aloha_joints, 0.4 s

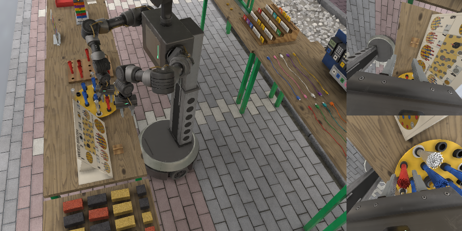R joints 94 -3 -117 94 -63 2 122, 457 1 939, 0 0 -100, 91 -42 0, 42. L joints 129 45 -128 129 -67 16 -113, 421 320 1123, 0 0 -100, 98 -19 0, 42. Torso joints 835. Base. Camera 703 1362 2343, -31 -58 -75, -90 43 4
[2.257, 0.791, -2.233, 2.251, -1.174, 0.275, -1.978, 0.38, 1.634, -0.061, -2.035, 1.643, -1.098, 0.030, 2.133, 0.38, 0.835, 0.000, 0.000, 0.000]

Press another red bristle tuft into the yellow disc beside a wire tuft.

[2.256, 0.787, -2.232, 2.249, -1.174, 0.277, -1.977, 0.38, 1.795, 0.038, -1.949, 1.781, -1.162, 0.144, 2.167, 0.38, 0.834, 0.000, 0.000, 0.000]
